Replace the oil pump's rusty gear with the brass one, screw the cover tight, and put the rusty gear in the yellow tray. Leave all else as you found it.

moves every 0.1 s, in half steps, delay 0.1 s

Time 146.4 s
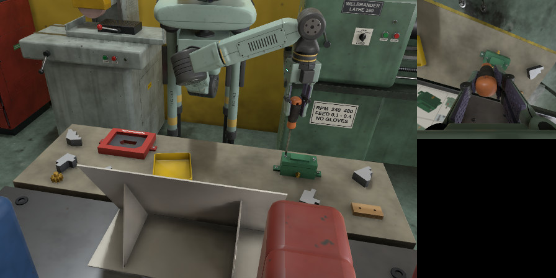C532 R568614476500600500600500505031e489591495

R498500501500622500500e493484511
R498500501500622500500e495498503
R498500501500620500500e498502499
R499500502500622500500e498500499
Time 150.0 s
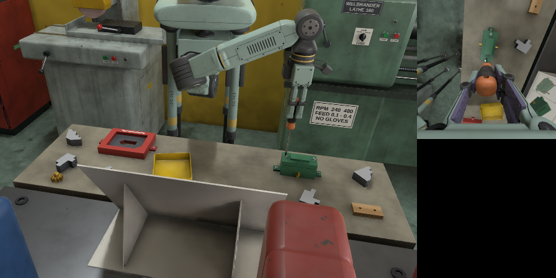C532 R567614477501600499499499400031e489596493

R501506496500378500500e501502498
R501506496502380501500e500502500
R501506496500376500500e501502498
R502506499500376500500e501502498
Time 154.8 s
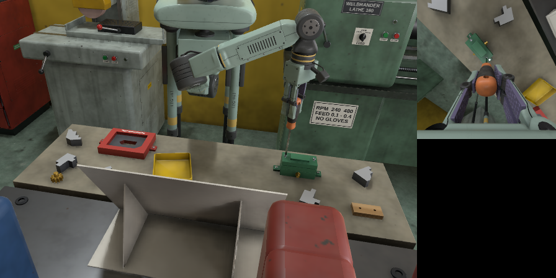C532 R568614477500600500431500428031e489595493

R497506497502376501500e496502499
R499506498500376500500e499504498
R499506496500378500500e501504498
R501506496499376502500e502502499
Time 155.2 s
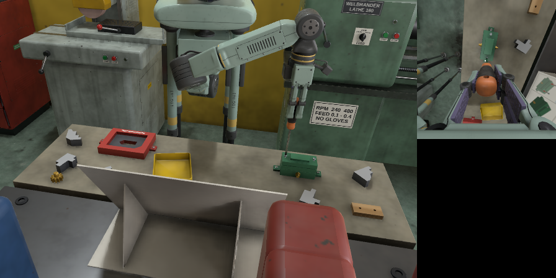C532 R567614476501600500510500400031e489595493

R501506496500378500500e501502498
R501506496500376500500e501502498
R501506496500378500500e501502498
R502506499500378500500e502502499
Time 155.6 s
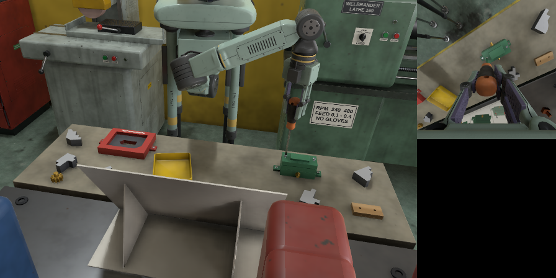C532 R567614476500600500583500444031e489595493

R502506499500378500500e502502499
R502506499500382500500e502502499
R502506499500426500500
R502506501500470500500
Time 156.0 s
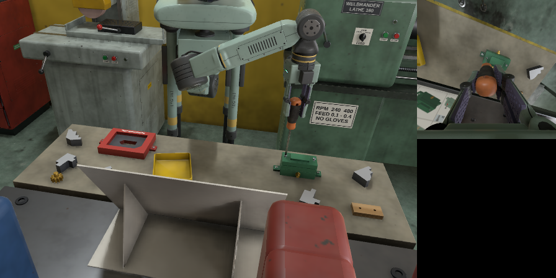C532 R568614476501600500597500526031e489595493

hold
hold
R501498498502498501500
R501492498502506501500e500484508
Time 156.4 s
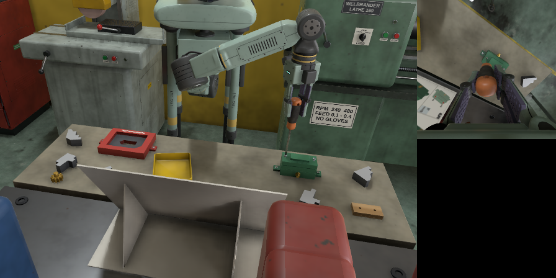C532 R568614476500600500593500538031e490595493

R500492500500546500500
R498498501498592499500
R498502501500614500500
R498500501500622500500e491474518
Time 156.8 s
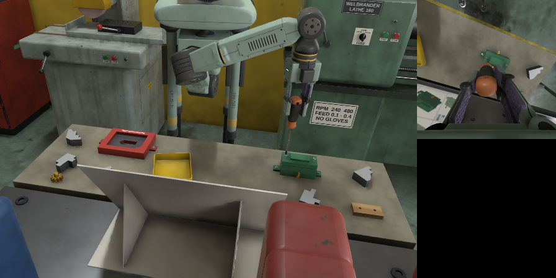C532 R568613476500600500600500506031e488591495

R498498501500622500500e495482513
R498498501500620500500e497496503
R498500501500618500500e499502498
R499500502500622500500e498500499
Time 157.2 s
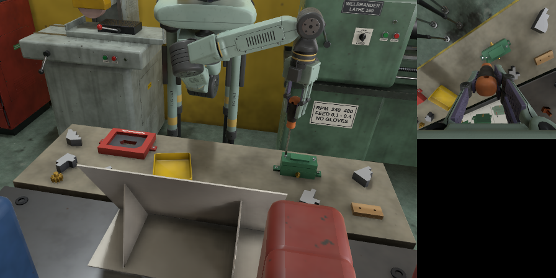C532 R567613476500600500569500427031e487587498

R501500502500620500500e500500500
R501500504500618500500e500500500
R501500502500622500500e500502500
R501500502500622500500e501506496
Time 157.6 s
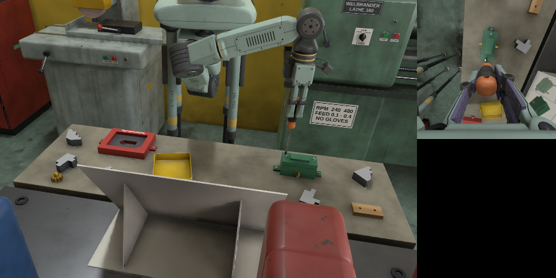C532 R567614476500600500489500401031e487587498

R501500502500620500500e502500501
R502500501500622500500e502498501
R502498501500620500500e503504497
R504500501500620500500e502498501
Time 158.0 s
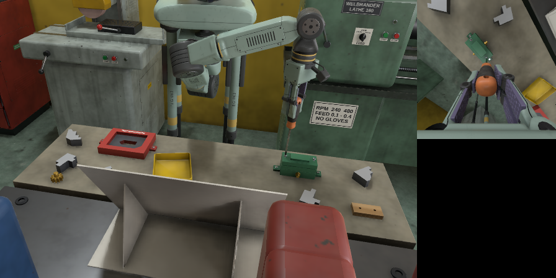C532 R568614477500600500416500446031e487587498

R502500499500620500500e502498501
R502498499500622500500e502502499
R502500499500620500500e502500501
R502500499499622502500e504500499
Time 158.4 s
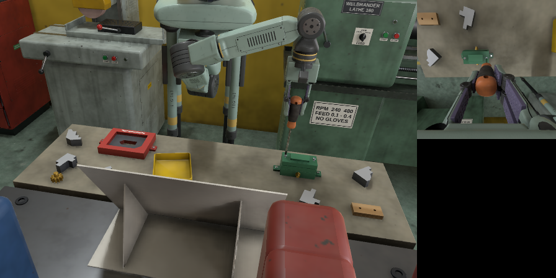C532 R568613477500600500404500529031e488588498

R501500498500622500500e500492506
R501500498500612500500e497484512
R499506498500570500500
R500510500500520500500
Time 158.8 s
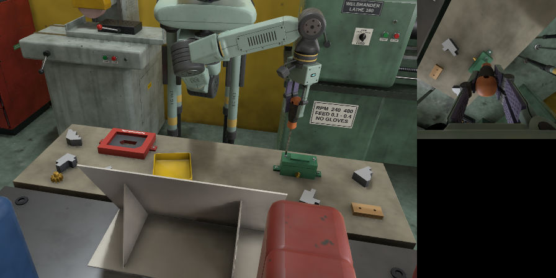C532 R568614476500600500460500591031e488586499

R499508502500458500500
R499506502502410501500
R499506502502384501500
R498506501502378501500
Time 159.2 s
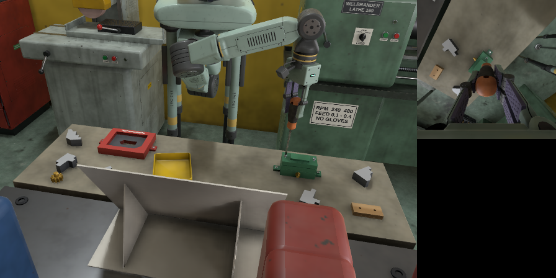C532 R568614477500600500443501582031e488588497

R498506501502378501500
R498506501502378501500e506530483
R498506501502378501500e503516490
R498506501500380500500e499508496
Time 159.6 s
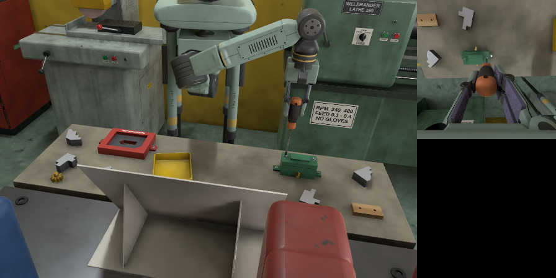C532 R568614477500600500400500510031e489595493

R498506499499378502500e498504499
R497506497501376502500e498504499
R497506497502380501500e498502499
R497506497502378501500e496502499
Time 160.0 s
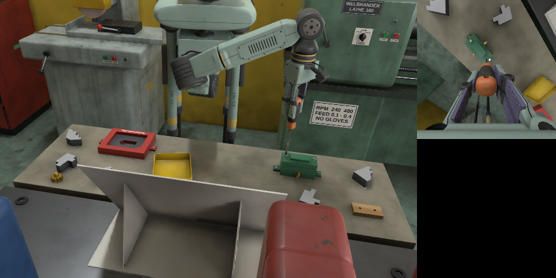C532 R568614477500600499421500439031e489595493

R499506498499378502500e498502499
R499506498499378502500e501502498
R499506498499382502500e501504498
R499506496502380501500e501502498
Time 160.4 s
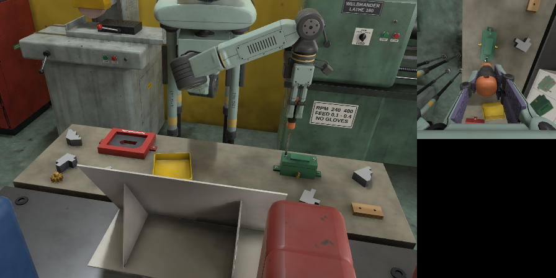C532 R567614477500600500506499400031e489595493

R501506496502378501500e501502498
R501506496499380502500e502502499
R502506499499378502500e502504499
R502506499500378500500e500502500
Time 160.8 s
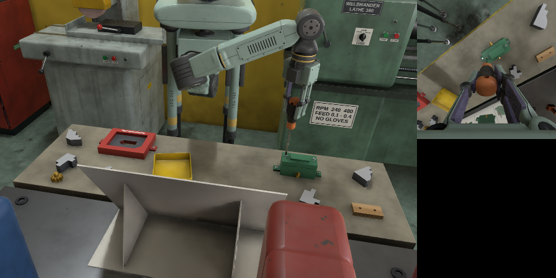C532 R567614476500600500579500439031e489595493

R502506499500376500500e500502500
R502506499500378500500e501504498
R502506499500378500500e501502498
R502506499500378500500e501502498
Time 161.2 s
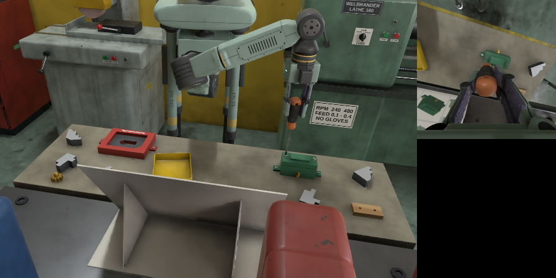C532 R568614476500600500598500520031e489595493

R502506501500378500500e502502499
R504506501499388502500e502502499
R502506501499424502500
hold
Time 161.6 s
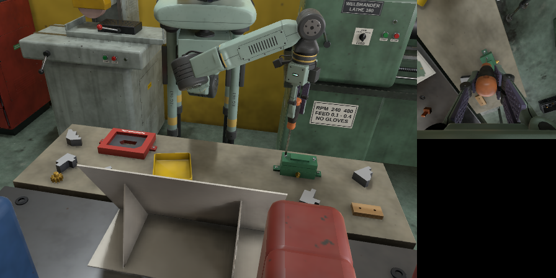C532 R568614476500600500550500586031e490595493

hold
R501506498502498501500
hold
hold
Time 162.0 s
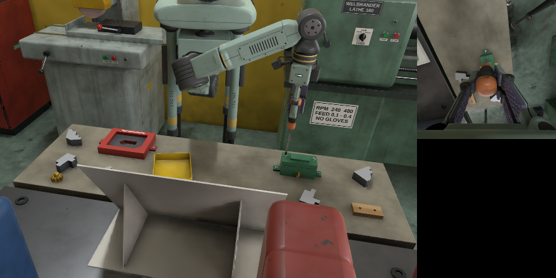C532 R568614476500600500539500592031e490595493

R500490500500500500500e497484510
R498478499500508500500e497470518
R491476494500536500500e492468521
R483488485500568500500e483474518
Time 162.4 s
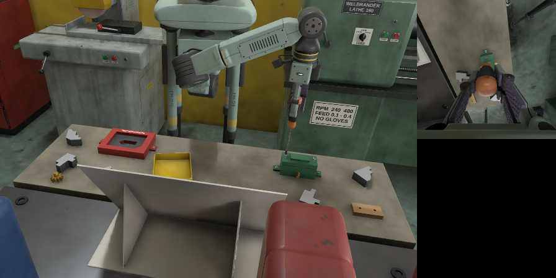C532 R568613476500600500539500592031e490592494

R477498477500594500500e477476519
R473502476500606500500e474472522
R471502476500614500500e474476522
R473500476500614500500e478488513
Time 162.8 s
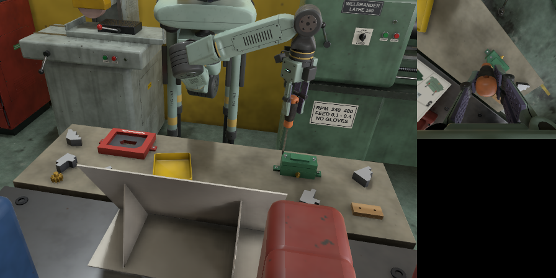C532 R564611472500600500587500550031e486587498

R471502476500616500500e482498506
R471502476500612500500e482500504
R471502476500612500500e484500504
R473500476500612500500e487500503
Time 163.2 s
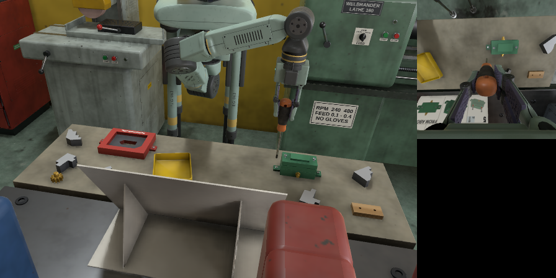C532 R558611467500600500598500479031e482585500

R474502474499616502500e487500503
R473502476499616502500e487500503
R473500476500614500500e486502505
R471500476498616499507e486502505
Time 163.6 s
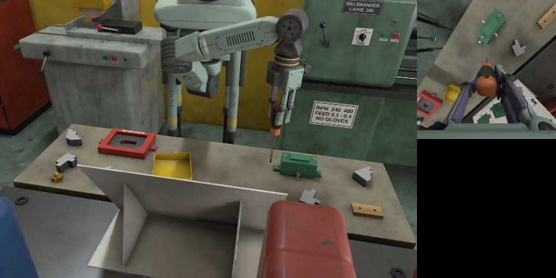C532 R552612462500600500542500409031e479585501

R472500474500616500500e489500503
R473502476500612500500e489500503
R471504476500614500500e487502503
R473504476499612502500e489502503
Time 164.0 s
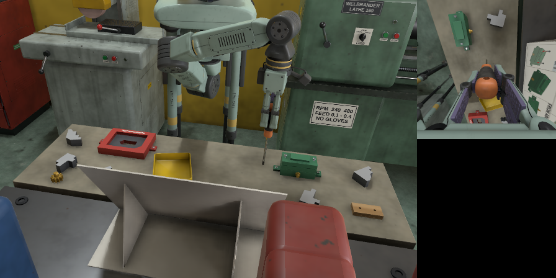C532 R546612456500600500461500408031e476586502

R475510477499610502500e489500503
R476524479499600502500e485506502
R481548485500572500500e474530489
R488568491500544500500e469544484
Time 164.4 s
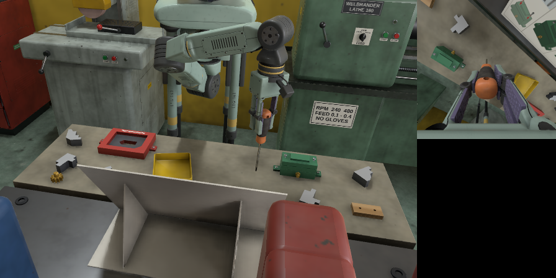C532 R541615452499600500408500462031e474586502

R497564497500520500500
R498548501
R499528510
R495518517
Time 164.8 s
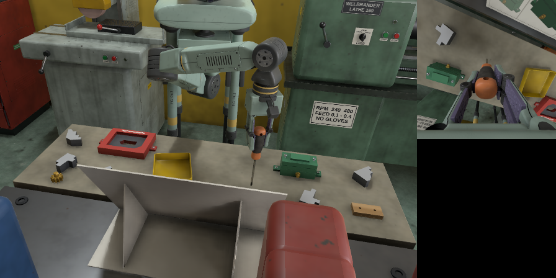C532 R539627451499600500402499482031e469593500

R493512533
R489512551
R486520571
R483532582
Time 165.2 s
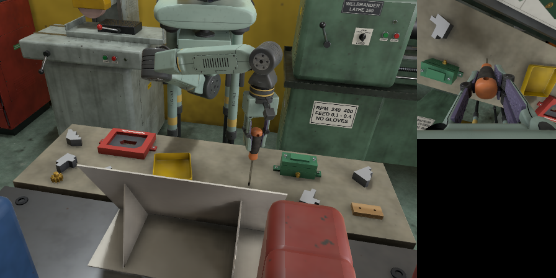C532 R538630457500600499402500481031e463593502

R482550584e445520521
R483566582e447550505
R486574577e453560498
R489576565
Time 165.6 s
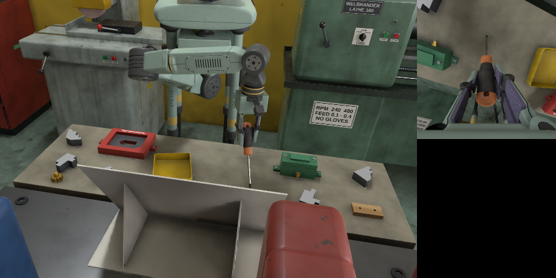C532 R534639475500600499402499481031e452598506

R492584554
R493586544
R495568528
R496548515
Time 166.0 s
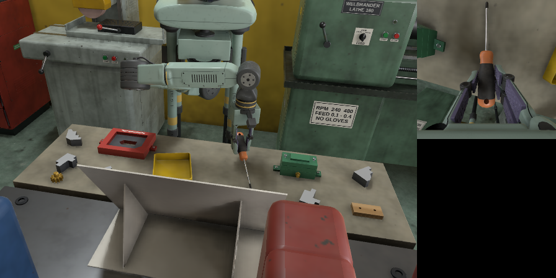C532 R532656486499600500402499481031e445606507

R498536506
R499530504501502498516
R499518502
R500504500500500500500
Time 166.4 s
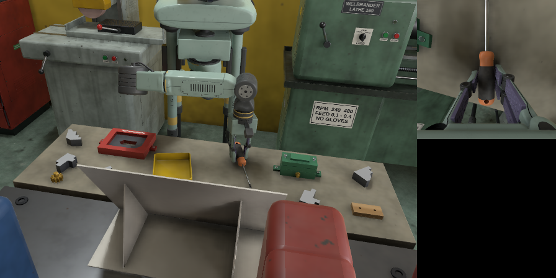C532 R532665489500600500402500482032e444609507

hold
R500500500
hold
hold
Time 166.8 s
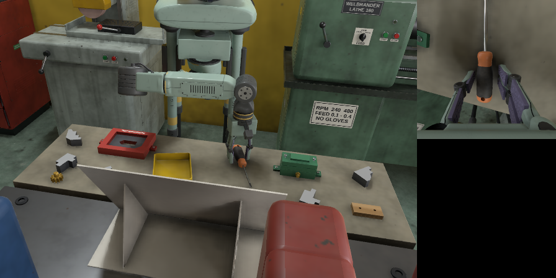C532 R532666489500600500402500482047e444610507

hold
R500476500
R500450500
R500422500
R504410499500498500500
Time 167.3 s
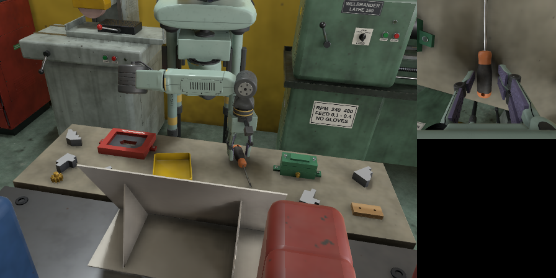C532 R532661489500600500402500482047e444607508

R520408493500486500500e532470490
R545422485500468500527
R581454474499442502500
R610482467499420502500
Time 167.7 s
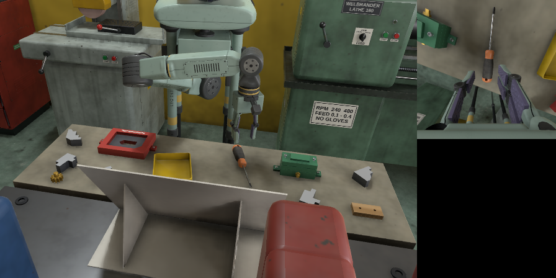C532 R536643487501600500404500472047e450601506

R623500464500408500500
R625502465500406500500
R623502464500410500500
R614506468498418499500
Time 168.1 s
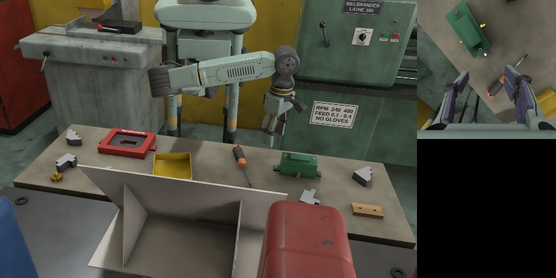C532 R560640480500600501439500421074e474604492

R583520476499440498500
R549532486499464498500
R523530492498482499500
R509520496
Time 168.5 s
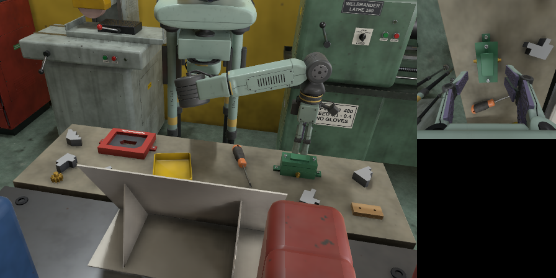C532 R578643475499600501479501402074e492608487

hold
R500504500
hold
hold
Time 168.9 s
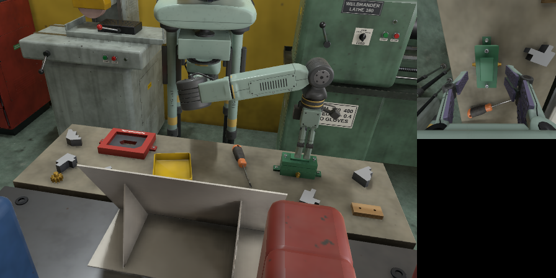C532 R579646474499600500482500402074e493609486

hold
R500514500
R500530500
R500540500501500498500
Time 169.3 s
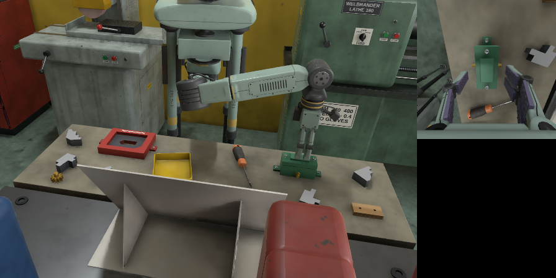C532 R579648474499600500482500402074e493610486

R500540500
R501532498
R502520501500500500470
hold
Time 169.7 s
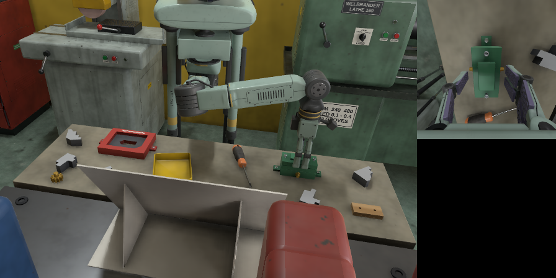C532 R579655474500600500482500402074e491613485

R500502500
hold
hold
R500500500
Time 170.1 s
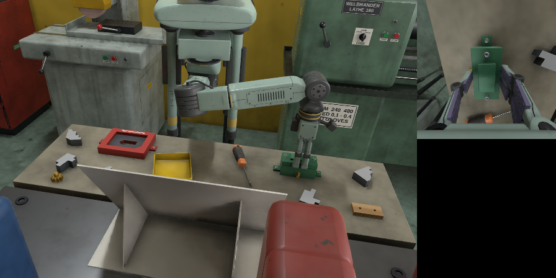C532 R579656474500600500482500402054e491614485

hold
hold
hold
hold
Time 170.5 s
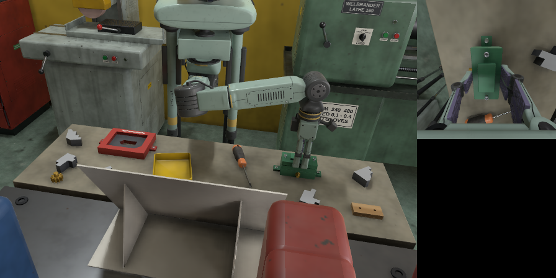C532 R579656474500600500482500402054e491614485

R500498500
R500494500
R500490500
R500484500
hold
R499490502
hold
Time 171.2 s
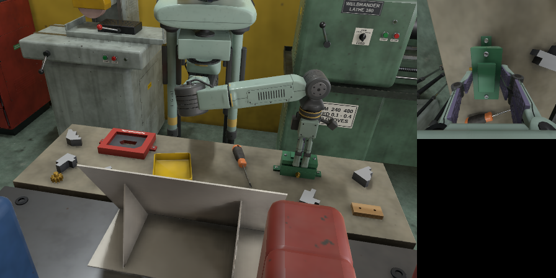C532 R579654474500600500482500402054e492613485

hold
hold
R498470499
R493452496
R465456485
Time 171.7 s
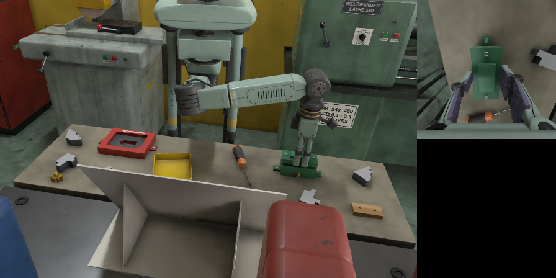C532 R579653474500600500482500402054e492612486

R431476472e440478515
R409490462e420482520
R402494458e418494520
R405494459
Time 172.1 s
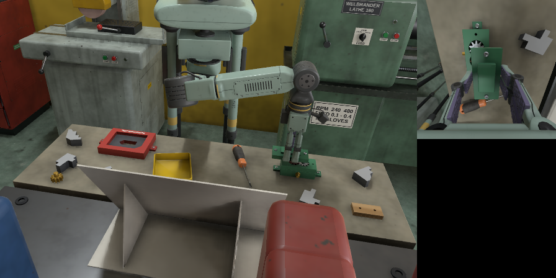C532 R567647469501600500482500402054e481608489

R403496458
R403496458
R402496458e434494532
R402496458e438482538
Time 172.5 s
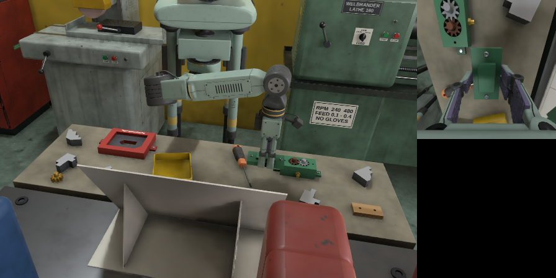C532 R547647460501600500482500402054e466610493

R403494458e445488535
R402494458e449500530
R403498458
R416512464
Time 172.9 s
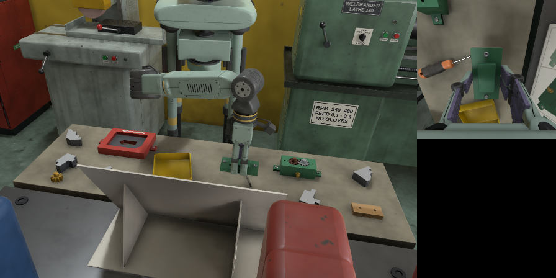C532 R526647451501600500482500402054e453609500

R433530472
R463552484
R485564494
R499560502
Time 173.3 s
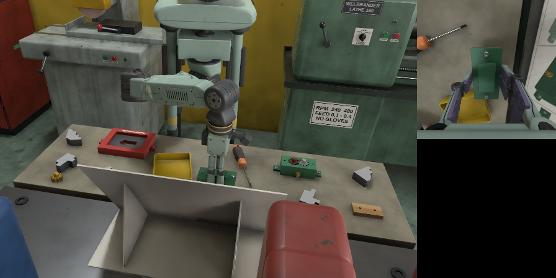C532 R512654445501600500482500402054e446614503

R501546502
R502530501
R500520500500500500514
R499510502
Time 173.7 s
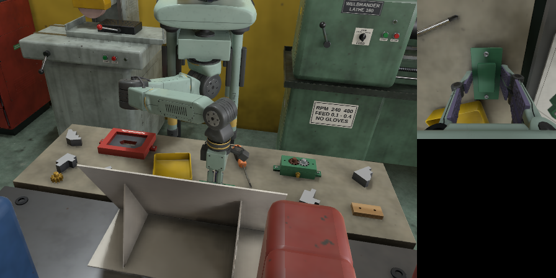C532 R512665445500600500482500402054e444619503

R499500502
hold
hold
hold
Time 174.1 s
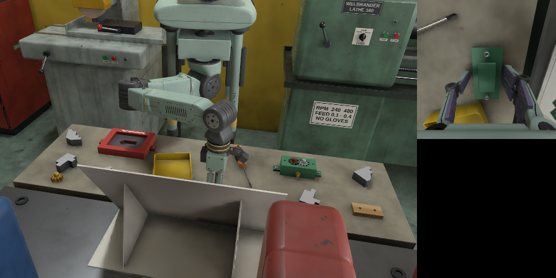C532 R512666445500600500482500402068e444620503

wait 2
R500476500
R500448500
R502420501
R512408503500500500466
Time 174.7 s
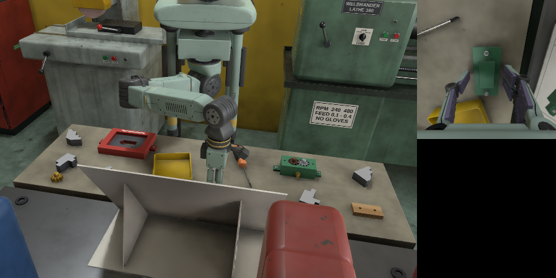C532 R512661445500600500482500402068e445617503

R542424519
R580448535
R606476546
R615492549
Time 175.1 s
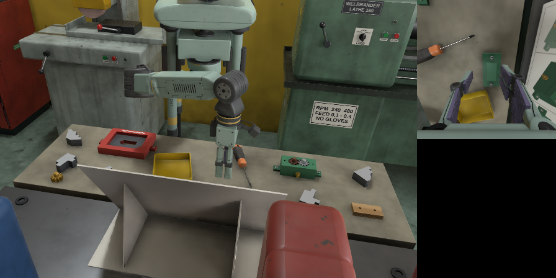C532 R518647448500600500482500402056e451608502

R621500552
R624500555
R622500555
R621500552
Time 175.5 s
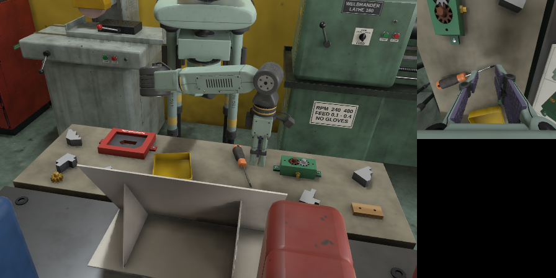C532 R545645459500600500482500402034e465604495

R619500550
R613502550
R592508543
R563514527
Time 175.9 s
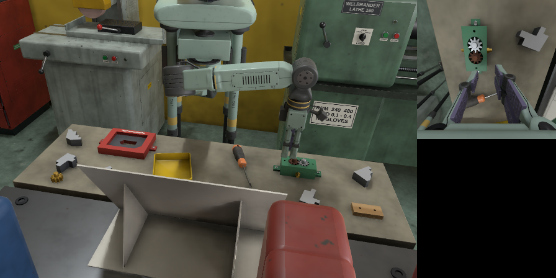C532 R571645471499600500482500402034e485601491

R534516513
R511516505
hold
hold
